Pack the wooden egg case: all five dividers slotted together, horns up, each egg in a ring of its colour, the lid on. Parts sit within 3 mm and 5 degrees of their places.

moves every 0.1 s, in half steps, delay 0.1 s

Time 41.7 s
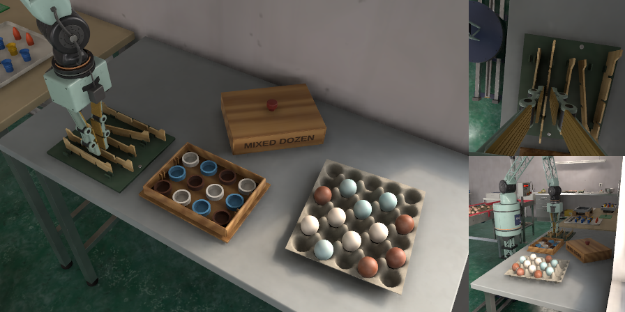C547 R412710459500600500551500586016e378515432

hold
hold
R500500500500500500484
hold
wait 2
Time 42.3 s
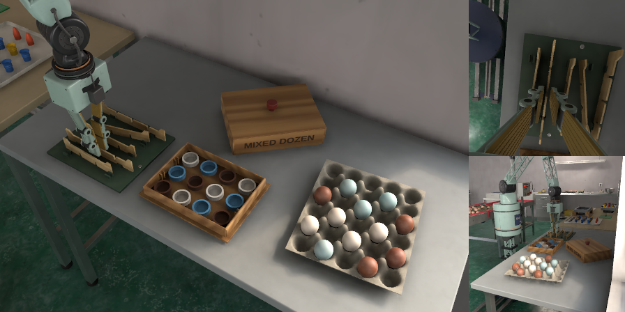C547 R412710459500600500551500586016e379516432

hold
hold
hold
hold
R500482500
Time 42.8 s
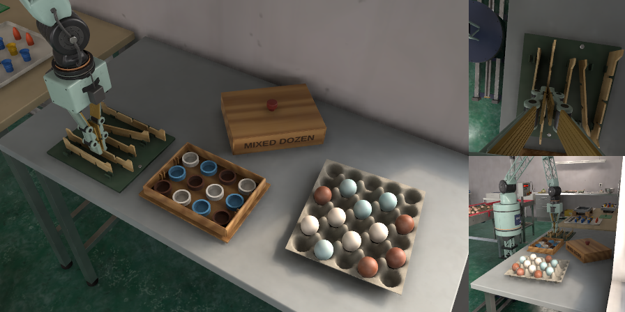C547 R412710459500600500551500586003e379516432

R502462499
R508432498
R520414495
R549422486
